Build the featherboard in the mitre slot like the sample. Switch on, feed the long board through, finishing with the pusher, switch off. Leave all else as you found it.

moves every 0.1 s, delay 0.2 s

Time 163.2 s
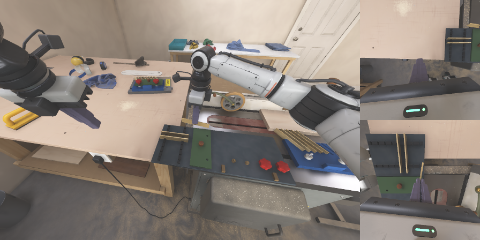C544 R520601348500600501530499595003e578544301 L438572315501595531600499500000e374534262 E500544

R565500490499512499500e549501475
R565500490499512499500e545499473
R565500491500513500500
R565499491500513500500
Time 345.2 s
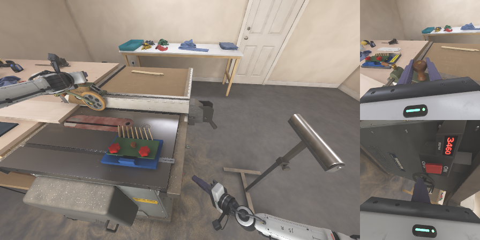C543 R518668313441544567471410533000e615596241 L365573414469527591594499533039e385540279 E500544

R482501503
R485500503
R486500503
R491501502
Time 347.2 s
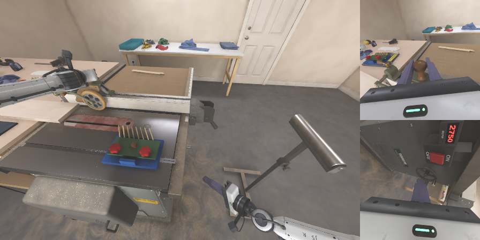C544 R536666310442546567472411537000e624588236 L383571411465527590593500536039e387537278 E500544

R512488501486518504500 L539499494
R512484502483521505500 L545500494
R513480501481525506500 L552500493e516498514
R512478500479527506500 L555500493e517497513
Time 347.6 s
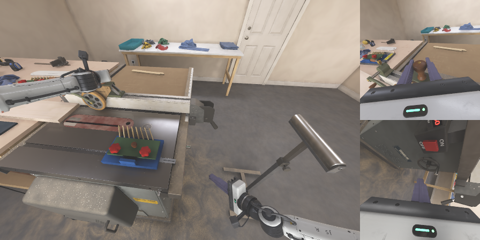C544 R542660311456556571488419557000e629581237 L398571409465527589593500537039e390537281 E500544

R511478499478527506500 L555500493e519497514
R510476499479526506500 L555500493
R509475499479526506500 L556500493
R510476498479527506500 L556500493
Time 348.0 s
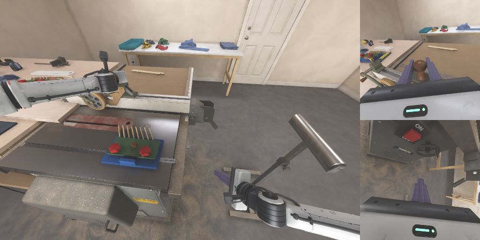C544 R547649311478574563522440577000e630577243 L418571407464527589593500537039e397536287 E500544

R509475497479527506500 L556500493e526498514
R509475497479527506500 L555500493e530498515
R508475497479527506500 L555500494e532498514
R508474497479527506500e491491527 L556500494
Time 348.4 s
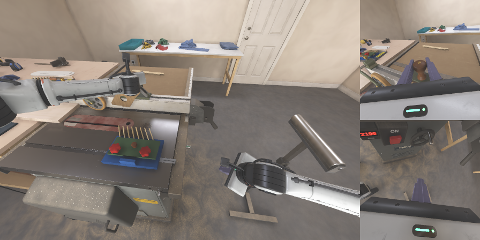C544 R551638311492590543557469576000e627576252 L438571404463527589592500538039e407537294 E500544

R508469498482526506500e494485523 L556500494
R511456501491522505500 L556500494
R514445504499519504500 L556500494
R516440506503518504500 L556500494
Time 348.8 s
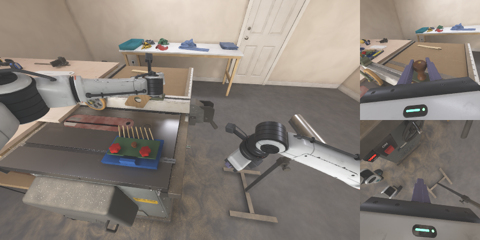C544 R554625310496598520585493552000e624572263 L458571402463527589592500539039e421536299 E500544

R517440507504518503500e509470505 L555500494
R517440506504517503500e509458505 L554500494
R517441506503517503500e510456502 L551500495
R516446506503516503500e508458499 L542500496
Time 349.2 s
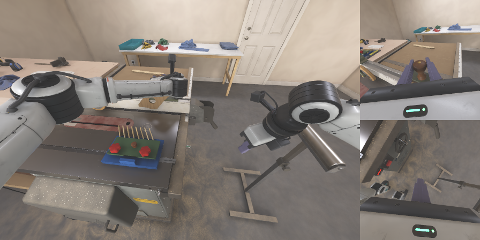C544 R561598312497597525596496527000e626562265 L478571399462528588592500539039e438539302 E500544

R513453506503514503500e505462498 L532500497
R510465505502510502500e503474499 L529500497
R510478503501507502500e500486499 L529500497
R509490501 L529500497
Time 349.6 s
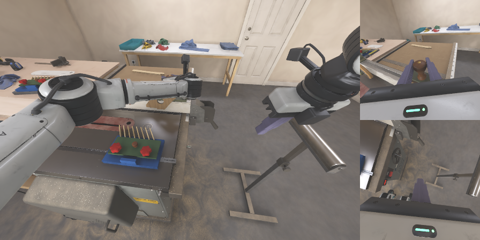C544 R567575315499595530600499505000e631543265 L488571399462527588592500539040e450540302 E500544

hold
hold
hold
R503502501
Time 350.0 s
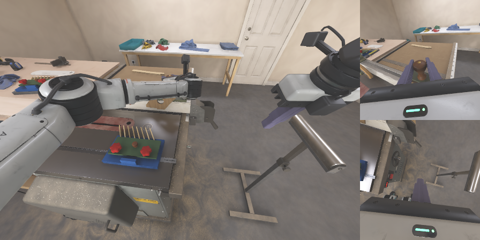C544 R569570315500595531600500500000e631540265 L487571399462527588592500539039e450540302 E500544

hold
R503502501 L528500497
L523500498
L517500499
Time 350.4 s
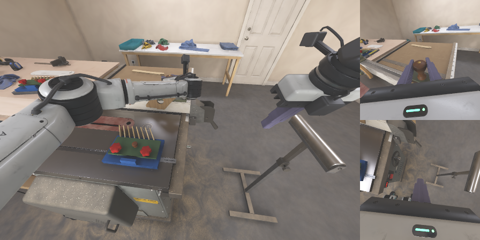C544 R568570315500595531600500500000e631540265 L487571399462527588592500540039e449540302 E500544

L512500500
L507500500e494497500
L506500500e496494500
R501500501 L505500500e497496500
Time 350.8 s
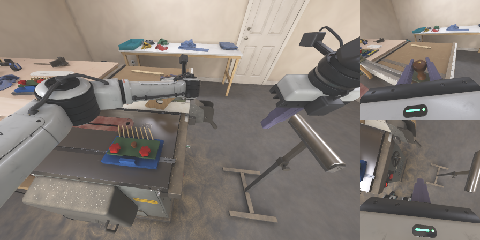C544 R568571315499595531600500501000e630540266 L486571399463527589592500539040e447540302 E500544

R500500501 Le497500500
hold
hold
hold
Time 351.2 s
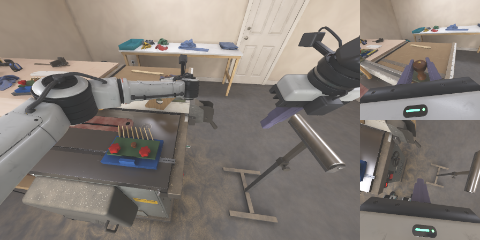C544 R568571315499595531600501500000e629540265 L486571398463528589592500538039e446539302 E500544

R501500499500500500540 L505500500500502500534
R501500499500500500540
R501500500500500500540
R501500500500500500540
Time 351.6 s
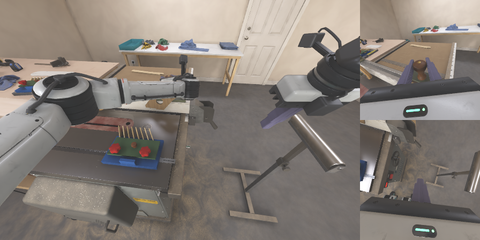C544 R568571315499595531600501501000e630540265 L486571398464528589593500538043e446539302 E500544

R500500500500500500540 L499500501500501500500
R500500500500500500522
R500500500 L500500500
hold
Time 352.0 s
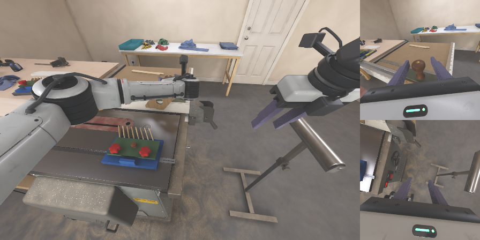C544 R568571315499595531600501501060e630540265 L487571398465528590593500536073e446539302 E500544

hold
L503497490
L508493477
L512490467
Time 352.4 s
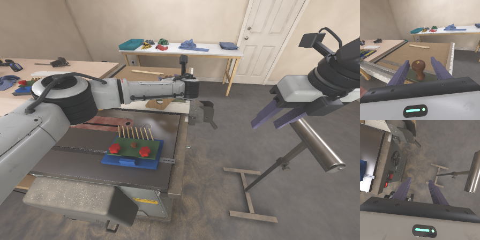C544 R568571315499595531600501500060e629540265 L487571398465528590593500536073e445539302 E500544

L514488462e499489499
L513488460e501488499
L511489460e501490499
L503491461497500500500
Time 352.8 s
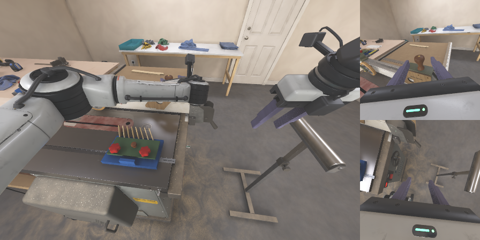C544 R568571315499595531600501501060e629539265 L492566383466527590593500536073e444536302 E500544

L494495461493502499500
L480500461487504497500
L466504461482505496500e449488493
L457507460479506496500e440481486
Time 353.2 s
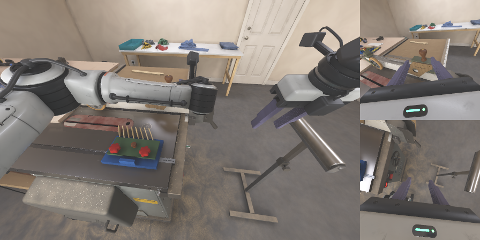C544 R568571315499595531600501501060e629540265 L492564366469534589594501533073e440532302 E500544

L454508459478507496500e437488480
L454509458477507496500e435495474
L453509458477507496500
L453508458477507496500
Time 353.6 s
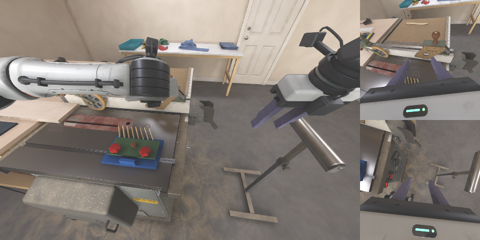C544 R568571315499595531600501501060e629540265 L476566350479558579597504524073e415527296 E500544

L453508457478507496500
L454507457478507496500
L455506458478507496500
L462505464481506497500
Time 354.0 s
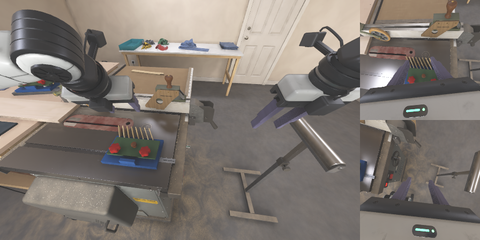C544 R568571315499595531600501501060e629540265 L456569332491581557599504511073e389529280 E500544

L471504472485504498500
L483502484491503499500
L494501494496501499500
L499500499
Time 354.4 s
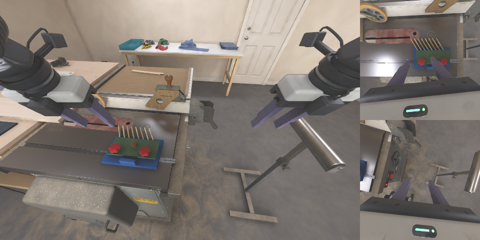C544 R568571315499595531600501501060e629540265 L438571316500595533600500501073e375532263 E500544

hold
hold
B497500505
B489500516
B478499531
